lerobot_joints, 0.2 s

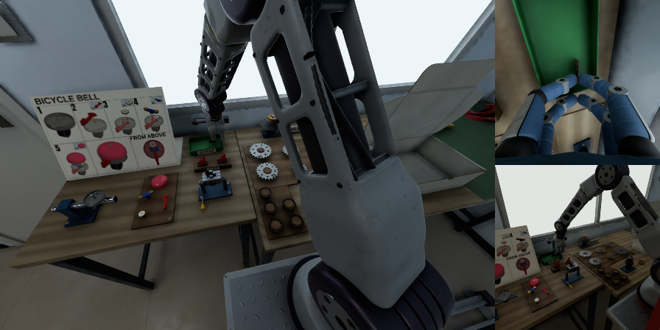R joints -19 37 101 -19 22 35, 935 187 39, 38 0 -93, 93 1 38, 0, tips 19 -7 146, 18 9 146, -18 7 146, -18 -8 146. Torso joints 342. Base. Camera 312 174 504, 67 -13 -73, -20 -98 0
{"j1.pos": -19.1, "j2.pos": 37.2, "j3.pos": 101.3, "j4.pos": -18.8, "j5.pos": 21.5, "j6.pos": 35.0, "grip.pos": 0, "thumb_x.pos": 18.5, "thumb_y.pos": -7.3, "thumb_z.pos": 146.2, "index_x.pos": 18.4, "index_y.pos": 9.0, "index_z.pos": 146.3, "middle_x.pos": -18.4, "middle_y.pos": 6.8, "middle_z.pos": 146.1, "ring_x.pos": -18.4, "ring_y.pos": -7.6, "ring_z.pos": 146.4, "t1.pos": 341.8, "forward.pos": 0.0, "left.pos": 0.0, "turn_left.pos": 0.0}

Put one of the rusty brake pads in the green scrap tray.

{"j1.pos": -19.1, "j2.pos": 37.2, "j3.pos": 101.3, "j4.pos": -18.8, "j5.pos": 21.5, "j6.pos": 35.0, "grip.pos": 5, "thumb_x.pos": 18.5, "thumb_y.pos": -12.3, "thumb_z.pos": 146.2, "index_x.pos": 18.4, "index_y.pos": 14.0, "index_z.pos": 146.3, "middle_x.pos": -18.4, "middle_y.pos": 10.8, "middle_z.pos": 146.1, "ring_x.pos": -18.4, "ring_y.pos": -11.6, "ring_z.pos": 146.4, "t1.pos": 341.8, "forward.pos": 0.0, "left.pos": -0.1, "turn_left.pos": 0.0}
